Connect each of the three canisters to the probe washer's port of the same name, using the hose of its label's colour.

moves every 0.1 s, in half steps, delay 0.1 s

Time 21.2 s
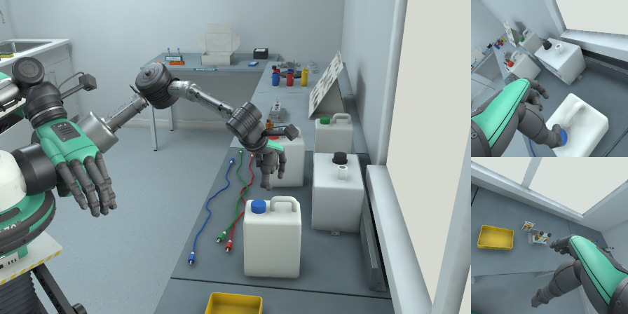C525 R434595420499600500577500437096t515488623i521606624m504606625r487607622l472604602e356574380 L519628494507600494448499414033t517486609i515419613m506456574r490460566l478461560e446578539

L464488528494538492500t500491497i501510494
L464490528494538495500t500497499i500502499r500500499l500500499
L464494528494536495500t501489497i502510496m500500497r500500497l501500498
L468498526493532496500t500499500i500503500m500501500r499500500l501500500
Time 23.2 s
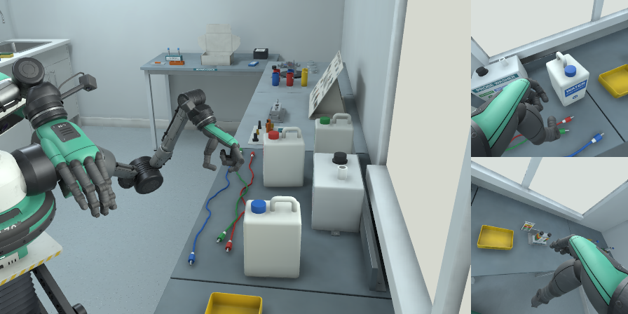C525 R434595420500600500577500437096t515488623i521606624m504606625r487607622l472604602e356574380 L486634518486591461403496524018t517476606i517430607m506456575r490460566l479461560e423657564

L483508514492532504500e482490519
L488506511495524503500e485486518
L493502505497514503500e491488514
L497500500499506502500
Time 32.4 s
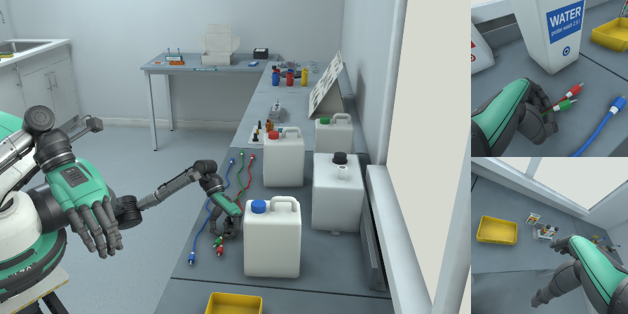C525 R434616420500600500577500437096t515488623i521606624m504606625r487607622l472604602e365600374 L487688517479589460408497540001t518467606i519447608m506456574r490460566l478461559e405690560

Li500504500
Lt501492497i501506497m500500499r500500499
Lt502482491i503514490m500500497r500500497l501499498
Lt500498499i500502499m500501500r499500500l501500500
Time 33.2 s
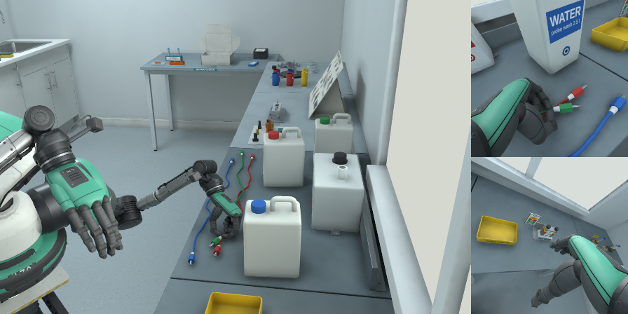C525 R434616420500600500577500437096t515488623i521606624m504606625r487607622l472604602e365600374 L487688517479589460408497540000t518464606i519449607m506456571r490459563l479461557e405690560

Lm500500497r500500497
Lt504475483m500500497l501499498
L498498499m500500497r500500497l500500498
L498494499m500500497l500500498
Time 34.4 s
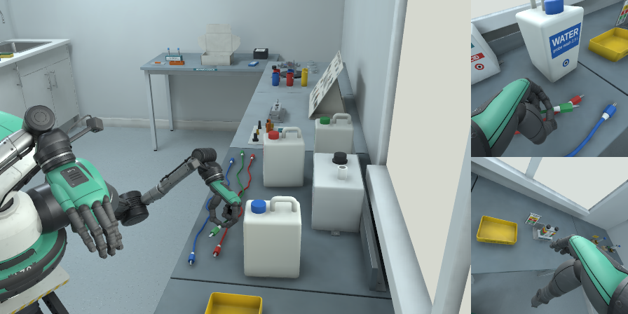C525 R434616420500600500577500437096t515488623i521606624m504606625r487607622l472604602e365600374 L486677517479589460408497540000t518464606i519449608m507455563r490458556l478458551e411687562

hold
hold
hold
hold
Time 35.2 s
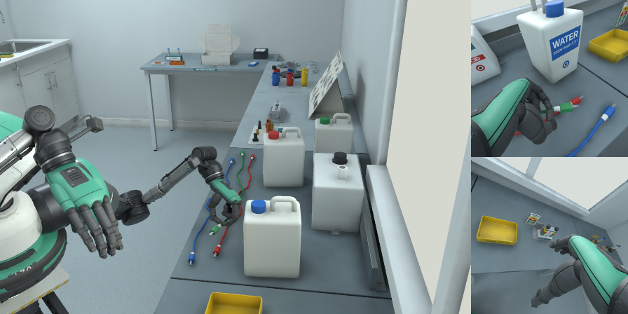C525 R434616420500600500577500437096t515488623i521606624m504606625r487607622l472604602e363600374 L486677517479589460408496540000t518464606i519449608m507455563r490457556l478458551e411686562

R468498450e438484472 L477446452500508500500t500504499i499489498m500502508r500502506l501501504
R462500440e425484469 L470442436500510500500t499511500i497481499m500501507r500503507l501504506
R457500433e419492467 L465440419500510500500t499515502i497480500m500500506r500501507l501502507
R455502429e427508463 L460438413499512502500t499511503i498488501m500500505l500501504
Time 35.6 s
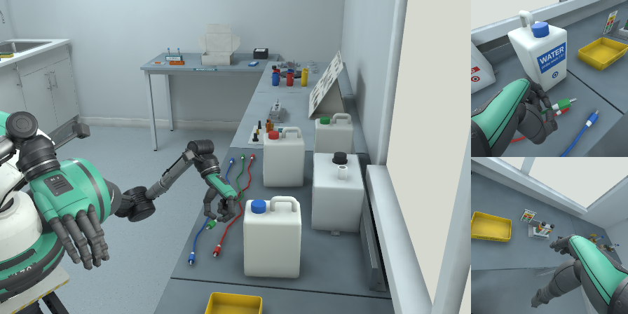C525 R428616409500600500577500436096t515488623i521606624m504606625r487607622l472604602e349597367 L481666507477589461411497545009t517470606i518436607m507456570r490460562l479461556e419681564

R455504426 L457442407499512502500t500504500i500497500r500500502l500500502
R455502426 L458442406500510500500i500501501r500500501l500500501
R453502425 L458446406500510500500r500500501
R452502426 L457444407497510500500
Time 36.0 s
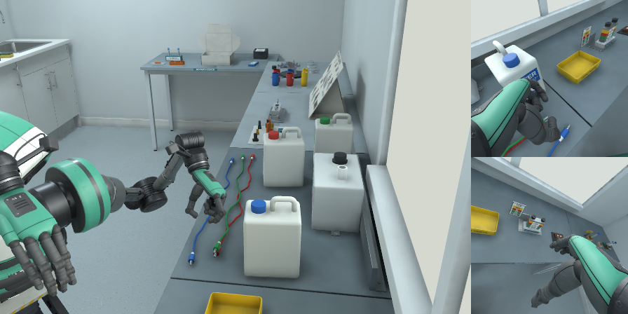C525 R418617394500600500577500437096t515488623i521606624m504606625r487607622l472604602e336603360 L472654488473589464415496552019t517477606i517429608m507457574r490460565l479461559e431671564

R453502428 L457444407497510500500
R455502426 L456446406499512502500
R455502426 L457448405499512502500
R453502425e438528490 L460448404497510500500
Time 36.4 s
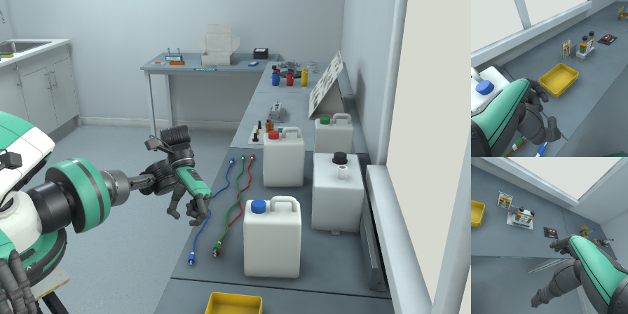C525 R409617379500600500577500437096t515488623i521606624m504606625r487607622l472604602e323610355 L463643469470589467419495559019t517477606i517430608m507457574r490460566l479461559e443651563

R453502428 L460446404497510500500
R453502428 L460446404497510500500
R455502426 L464444403497510500500e522376451
R453502425 L468444401497510500500e517382439
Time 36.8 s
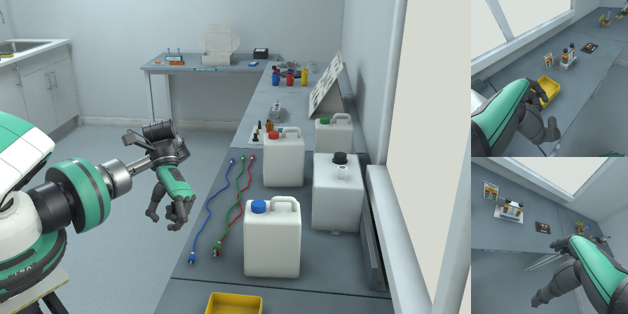C525 R398617362500600500577500437096t515488623i521606624m504606625r487607622l472604602e312617354 L453631447467589469424495565019t517477606i517430608m507457574r490460566l479461559e449625555

R455502426 L471444400497510500500e512392429
R455502429 L474444403497510500500e506402424
R459504437500502500500 L476450413497512500500e504424426
R465502445 L479458425497512500500
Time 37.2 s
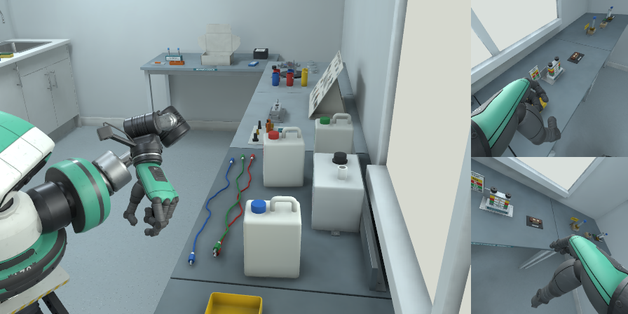C525 R389618347500600501577500437096t515488623i521606624m504606625r487607622l472604602e303622354 L447621427465589472429494570019t517477606i517430608m507457574r490460566l479461559e451604540

R475502458 L485468443497508500500
R482502472 L489476460497506500500
R490500487 L494488479
hold
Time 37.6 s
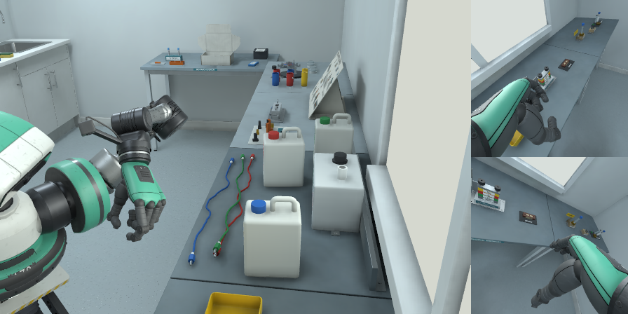C525 R385619340500600501577500436096t515488623i521606624m504606625r487607622l472604602e300624355 L445616418463589473433495574019t517477606i517430608m507457574r490460566l479461559e450598531

L502498501500500500500
hold
hold
hold
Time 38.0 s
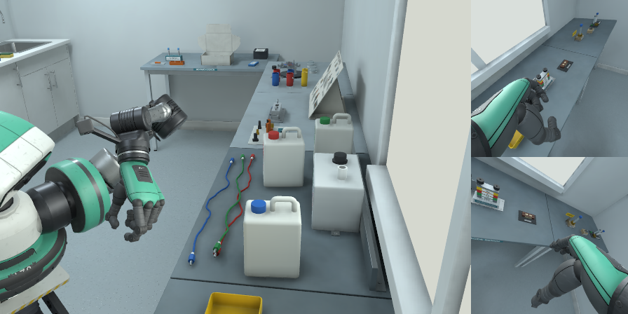C525 R385618340500600501577500436096t515488623i521606624m504606625r487607622l472604602e300624355 L445616418463589473433495574019t517477606i517430608m507457574r490460566l479461559e450598531

B499504502
B497512506
B495522511
B493531516
B491539520
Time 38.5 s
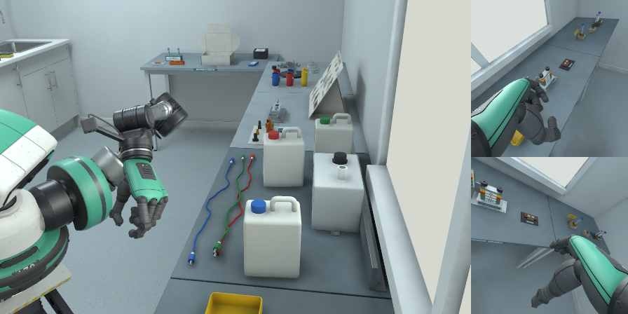C525 R390619346500600501578500438096t515488623i521606624m504606625r487607622l472604602e307624361 L448616425464589473431494572019t517477606i517430608m507457574r490460566l479461559e452598541

B489545523
B488550526
B487554528
B486557529
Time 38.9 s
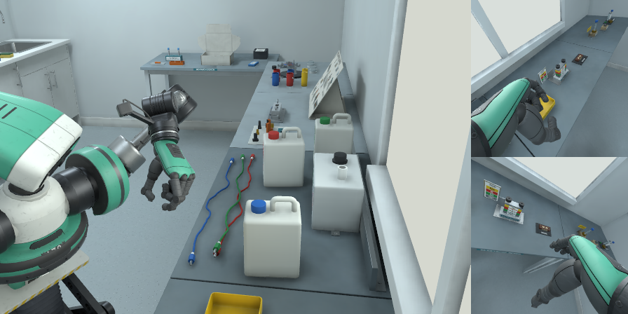C525 R408619368500600501582500443096t515488623i521606624m504606625r487607622l472604602e325624377 L460616451466589470426495568019t517477606i517430608m507457574r490460566l479461559e457598568

R500498503 B486559530
B486558530
B486556529
B487553527
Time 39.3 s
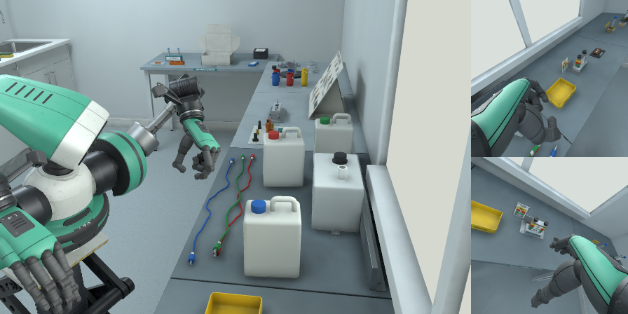C525 R428618397500600500587500451096t515488623i521606624m504606625r487607622l472604602e344624398 L473616484468589467421495561019t517477606i517430608m507457574r490460566l479461559e459598600

B489548525
B490542522
B492535518
R497502495500500500500 B494527514
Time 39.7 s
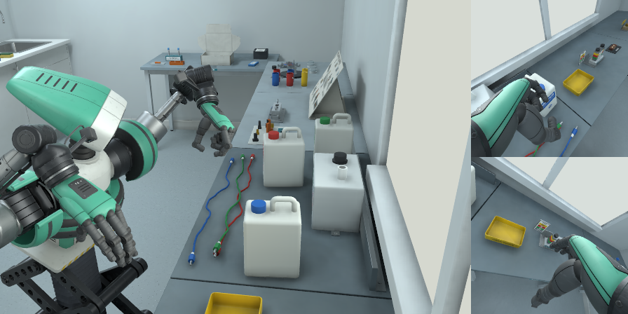C525 R442618421500600500590500457096t515488623i521606624m504606625r487607622l472604602e357624415 L481616511471589465417495555019t517477606i517430608m507457574r490460566l479461559e459598624

B496518510
B497509505
hold
hold
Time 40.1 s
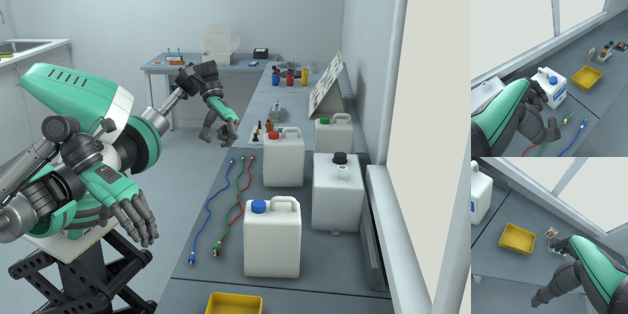C525 R446618429500600500591500459096t515488623i521606624m504606625r487607622l472604602e361624420 L483616520472589464416495553019t517477606i517430608m507457574r490460566l479461559e458598630

R500500497
hold
hold
hold
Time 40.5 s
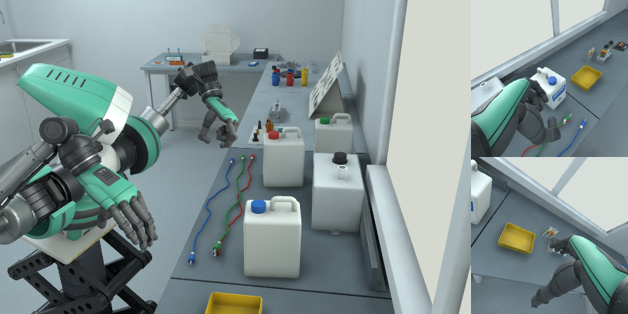C525 R446618429500600500591500459096t515488623i521606624m504606625r487607622l472604602e361624420 L483616520472589464416495553019t517477606i517430608m507457574r490460566l479461559e458598630

hold
hold
hold
hold
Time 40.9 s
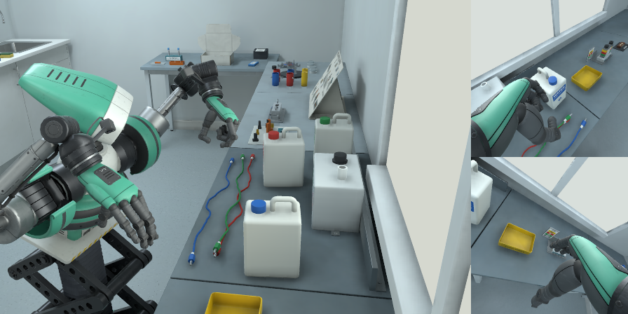C525 R446619428500600500591500459096t515488623i521606624m504606625r487607622l472604602e361624420 L483616519472589464416495553019t517477606i517430608m507457574r490460566l479461559e458598630

L498520496500496500500
L495542491500492500500
L491566485500490500500
L490578481500488500500
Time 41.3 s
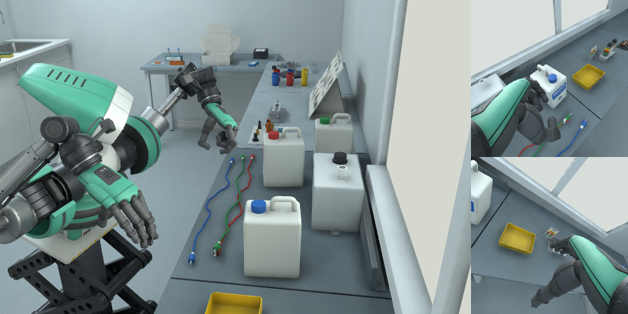C525 R446618428500600500591500459096t515488623i521606624m504606625r487607622l472604602e361624420 L482624518473589463413495549019t517477606i517430608m507457574r490460566l479461559e458598631

L489592478500488500500
L488598477500488500500
L488602477500488500500e512496479
L488602477500488500500e516494472
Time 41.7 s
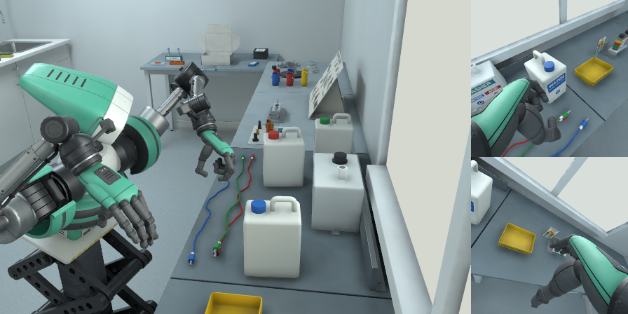C525 R446618428500600500591500459096t515488623i521606624m504606625r487607622l472604602e361624420 L480644513477589461409494542019t517477606i517430608m507457574r490460566l479461559e460597628

L489602478500488500500e516490462
L489602478500486500500e521490453
L492602475500486500500e542512449
L498598475498486499500e560544449
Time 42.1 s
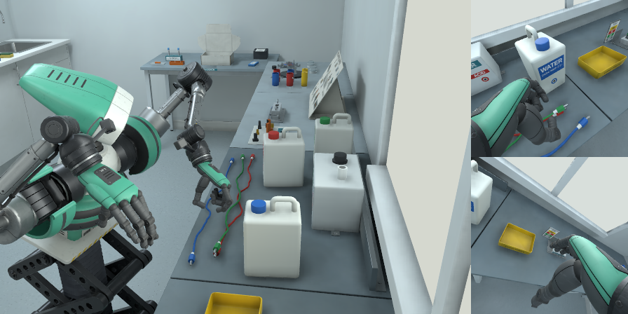C525 R446618428500600500591500459096t515488623i521606624m504606625r487607622l472604602e361624420 L478665508480589459406494533019t517477606i517430608m507457574r490460566l479461559e465597618

L505588475498486499500e563560456
L508574478498488499500e554568459
L511554480498490499500e540556471
L509536486500490500500e525534476
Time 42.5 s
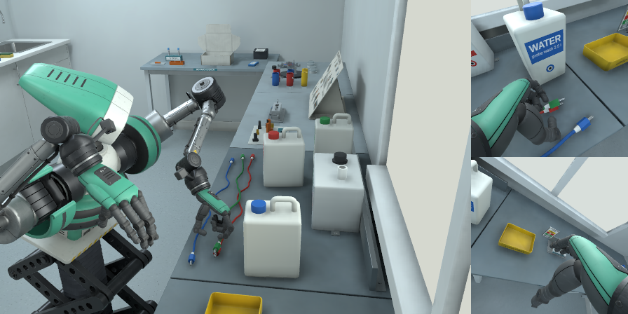C525 R446619428500600500591500459096t515488623i521606624m504606625r487607622l472604602e361624420 L480681503484589457403495525019t517477606i517430608m507457574r490460566l479461559e477609610

L505518494500494500500
hold
hold
hold
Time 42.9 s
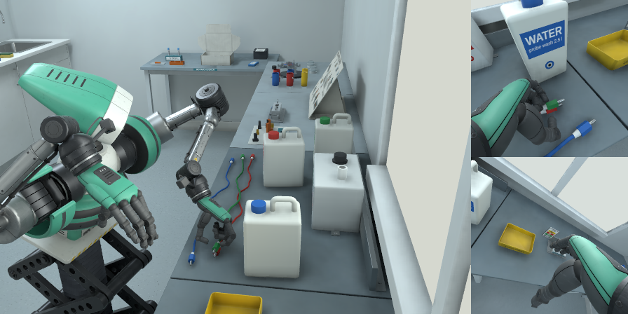C525 R446618428500600500591500459096t515488623i521606624m504606625r487607622l472604602e361624420 L481684502485589457403495522019t517477606i517430608m507457574r490460566l479461559e478611608

hold
hold
L504496493500502500500i500501499
L506494487t500495499i501505498m500500499r500500499l500500499
L507502488500502500500t500498500i500502500m499500500r500500501l501500500
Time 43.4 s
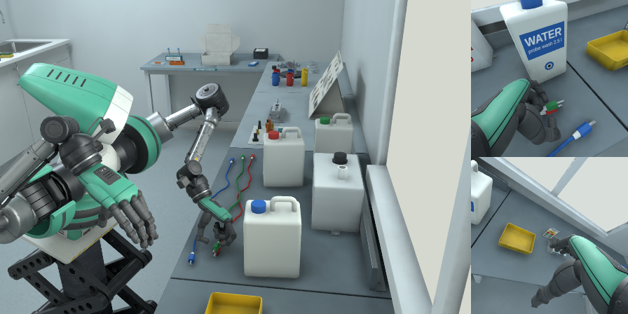C525 R446618429500600500591500459096t515488623i521606624m504606625r487607622l472604602e361624420 L481683501485589457403495523017t517476606i517431607m507457574r490460566l478461559e478611607

L507512495t500496499i501504499m500500499r500500499
L506512499t500491497i501508497m500500497r500500497l500500498
L503506500t500501500i500501500m500500501r499500500l500500501
Lt500502502i499497502r500500501l500500501
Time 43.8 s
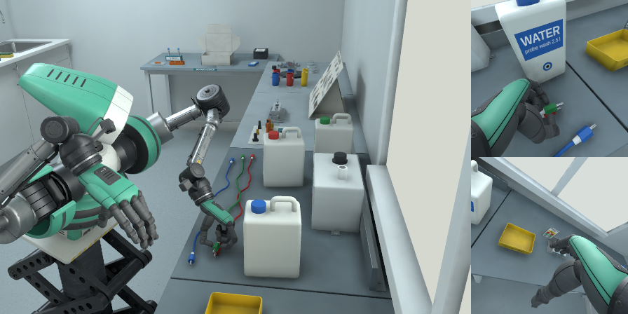C525 R446619428500600500591500459096t515488623i521606624m504606625r487607622l472604602e361624420 L483685500485589457403495524007t517469604i518438605m506457572r490460564l479461558e479612606

L500500500t500505502m500500502
L500500500
hold
hold
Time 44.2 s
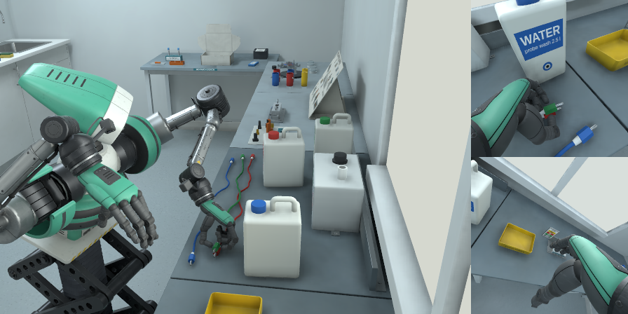C525 R446618428500600500591500459096t515488623i521606624m504606625r487607622l472604602e361624420 L483685500485589457403495524014t517474606i517433608m506457574r490460566l479461560e479612606

Lt500498500i500503500
Lt500495500i500505500
hold
Li501505500
Lt500498500i501505500
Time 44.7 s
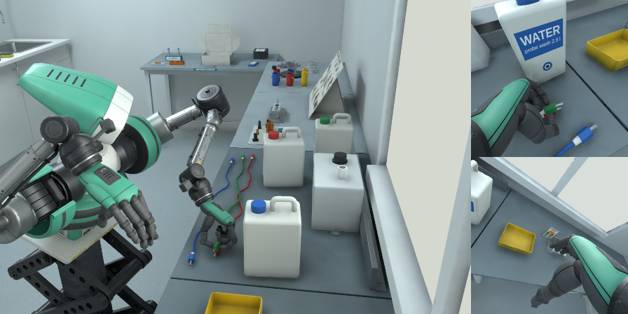C525 R446618428500600500591500459096t515488623i521606624m504606625r487607622l472604602e361624420 L483685500485589457403495524008t517469606i518438608m506457574r490460566l479461560e479612606

Lt500499500i501505500
Lt501498498i501504497
Lt501487493i502512491m500500497r500500498l500500498
Lt503478487i504519486r500500497
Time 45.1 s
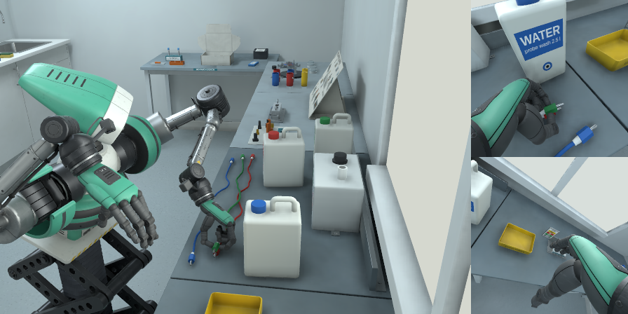C525 R446619428500600500591500459096t515488623i521606624m504606625r487607622l472604602e361624420 L483685500485589457403495524004t518468606i518442606m506457573r490460566l479461559e479612606

Lt503477486i504520487m500500497l501500497
Lt503476486i504521487m500500497r500500497
Li505522487m500500497r500500497l501499498
Li504522485m500500497l500500498
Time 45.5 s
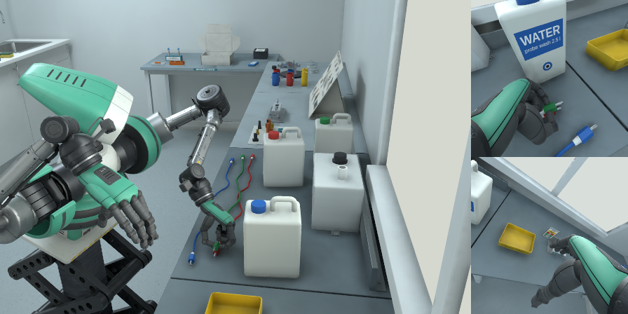C525 R446618428500600500591500459096t515488623i521606624m504606625r487607622l472604602e361624420 L483685500485589457403495524002t518466605i519442607m506457570r490460562l479461556e479612606

Li505523484m500500497r500500497l500500498
L500498500
L500494500m500500497r500499497l500499498
L500490500
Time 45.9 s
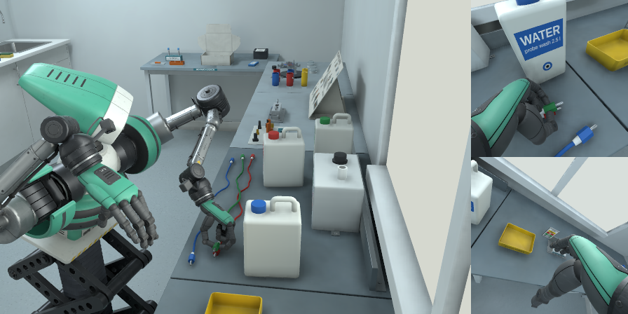C525 R446619428500600500591500459096t515488623i521606624m504606625r487607622l472604602e361624420 L483685500485589457403495524002t518466605i518442607m506457566r490460559l479460554e479612606

L499480502
L499470502m500499498r499499498l500499498
L500462500
L500460500
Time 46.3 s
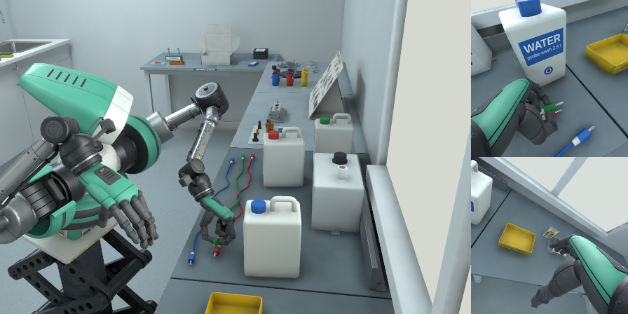C525 R446618428500600500591500459096t515488623i521606624m504606625r487607622l472604602e361624420 L483680500485589457403495524002t518466605i518442607m506456563r490459556l478459551e477609608

L500464500m500499499r500498499
L500474500
L500486500
L500494500
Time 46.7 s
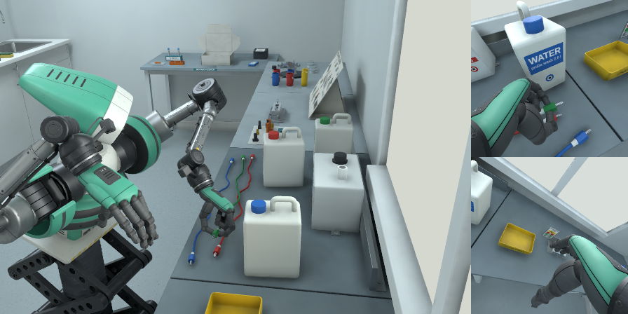C525 R446618428500600500591500459096t515488623i521606624m504606625r487607622l472604602e361624420 L483674500485589457403495524003t518466605i518442607m506455562r490457556l478459551e476607609

hold
hold
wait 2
L499484507500490500500
L499470517500478500500
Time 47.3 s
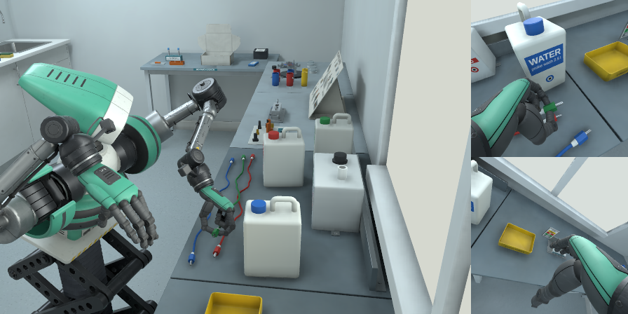C525 R446619428500600500591500459096t515488623i521606624m504606625r487607622l472604602e361624420 L483674500485589457403495523003t518466605i518442607m506455562r490457556l478459551e475606609

L503472537500470497500
L511488559501466498500
L523500573501464498500
L532506578502464501500e489512548
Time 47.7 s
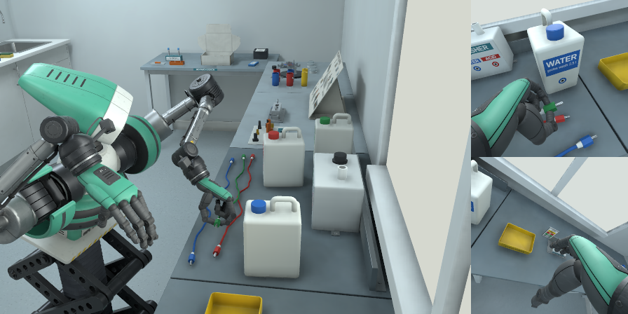C525 R446619428500600500591500459096t515488623i521606624m504606625r487607622l472604602e361624420 L485669509496589455400496501003t518466605i518442607m506455562r490457556l478459551e472604614

L540510577503462500500e493518546
L544508575503462500500
L547506572501462498500
L548506571501462498500
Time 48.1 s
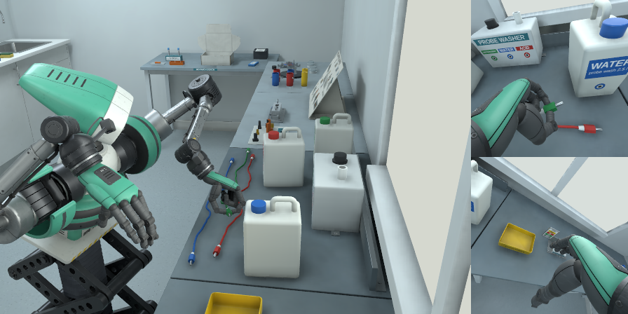C525 R446619428500600500591500459096t515488623i521606624m504606625r487607622l472604602e361624420 L493671525508590456403496475003t518466605i518442607m506455562r490457556l478459551e470608624

L551506570503462500500
L552504569503464500500
L552504569503464500500
L552504569503462500500
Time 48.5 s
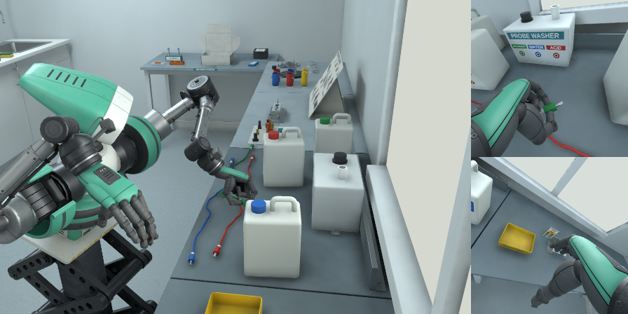C525 R446618428500600500591500459096t515488623i521606624m504606625r487607622l472604602e361624420 L506672541520590461415496448003t518466605i518442607m506455562r490457556l478459551e468610630

L552504569503462500500
L553504567503462500500
L555504566503462500500e501514508
L556506564503462500500e503514505
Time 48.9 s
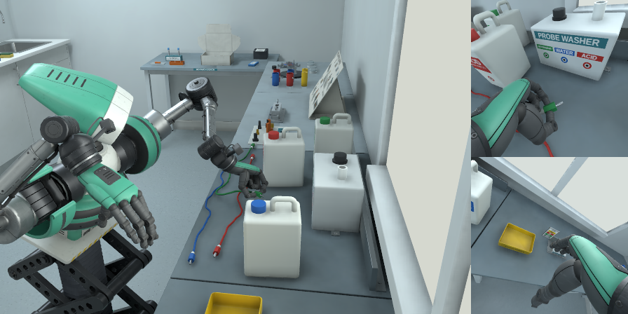C525 R446618428500600500591500459096t515488623i521606624m504606625r487607622l472604602e361624420 L516673554529590468430497429003t518466605i518442607m506455562r490457556l478459551e467613633

L556506564503464500500
L559506564503464500500
L561508561503462500500
L561510555503462500500
